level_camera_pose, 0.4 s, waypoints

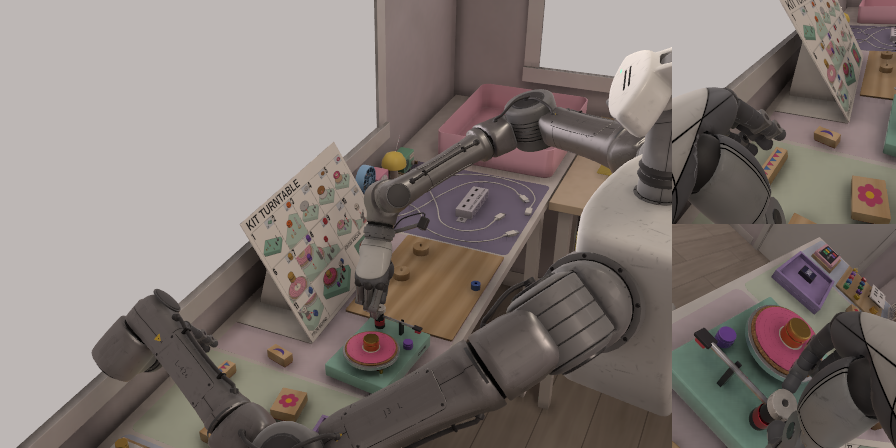R 43 1038 1378, 0 100 1, -32 1 -95, 15, tips 16 29 122, 18 73 124, 7 47 80, -11 43 71. L -265 948 1107, 48 86 16, 18 7 -98, 104, tips 9 10 133, 25 -112 135, 7 -113 135, -11 -113 131. Base. Camera 1114, -2 51 86, 100 5 0
R511759595500600501468501405015t500500500i500500500m500500500r500500500 L434737527548586516518507402104t500500500i500500500m500500500r500500500 B500500500

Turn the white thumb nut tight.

R511759594500600500546500411014t500501500r500500499 L434737526
